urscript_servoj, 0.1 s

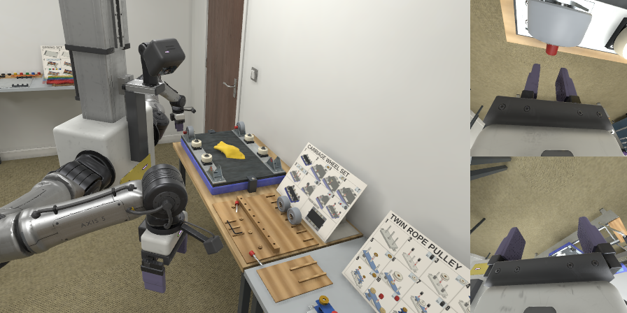R joints 151 73 -130 107 111 -104 31, 407 -448 438, 0 0 -100, 0 -100 0, 94. L joints 64 125 -120 64 135 -54 137, -101 840 145, 3 2 -100, 60 -80 0, 30. Torso joints 346. Base. Camera 617 -883 932, -18 87 -46, 97 24 7
servoj([2.6411, 1.2670, -2.2757, 1.8708, 1.9352, -1.8079, 0.5388]) # right
rq_move(0) # right
servoj([1.1090, 2.1745, -2.0887, 1.1165, 2.3582, -0.9347, 2.3829]) # left
rq_move(173) # left
set_torso([0.346])
set_base([0.000, 0.000, 0.0000])

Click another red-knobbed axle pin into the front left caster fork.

servoj([1.1591, 2.1185, -2.1635, 1.0607, 2.3598, -0.9380, 2.3830]) # left
rq_move(254) # left
set_base([0.000, 0.000, -0.0001])
